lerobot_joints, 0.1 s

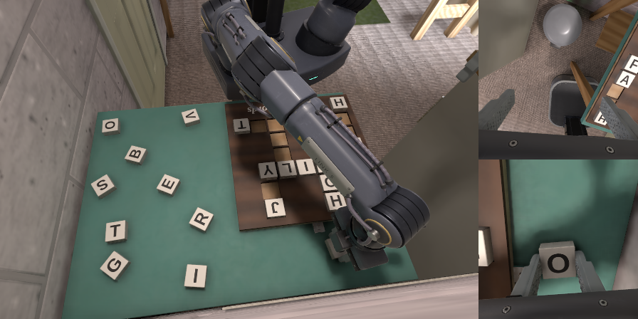R joints 2 70 22 34 -41 82 -69, 681 -178 20, 0 0 -100, 99 -13 0, 41. L joints -17 24 -7 73 -17 87 13, 501 201 244, 0 0 -100, 0 -100 0, 110. Torso joints 481. Base. Camera 697 -434 615, -44 20 -88, 38 92 1
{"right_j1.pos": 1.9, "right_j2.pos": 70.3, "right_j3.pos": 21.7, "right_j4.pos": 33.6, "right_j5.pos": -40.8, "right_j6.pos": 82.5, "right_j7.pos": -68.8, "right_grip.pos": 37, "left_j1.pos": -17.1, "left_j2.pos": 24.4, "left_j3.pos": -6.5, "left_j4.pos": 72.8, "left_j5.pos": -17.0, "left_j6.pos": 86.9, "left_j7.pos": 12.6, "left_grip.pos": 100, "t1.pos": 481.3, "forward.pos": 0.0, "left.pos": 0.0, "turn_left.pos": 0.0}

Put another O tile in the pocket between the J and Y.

{"right_j1.pos": 1.7, "right_j2.pos": 68.7, "right_j3.pos": 21.6, "right_j4.pos": 35.1, "right_j5.pos": -40.8, "right_j6.pos": 82.2, "right_j7.pos": -68.2, "right_grip.pos": 30, "left_j1.pos": -17.1, "left_j2.pos": 24.4, "left_j3.pos": -6.5, "left_j4.pos": 72.9, "left_j5.pos": -17.0, "left_j6.pos": 86.9, "left_j7.pos": 12.6, "left_grip.pos": 100, "t1.pos": 481.4, "forward.pos": 0.0, "left.pos": 0.1, "turn_left.pos": 0.0}
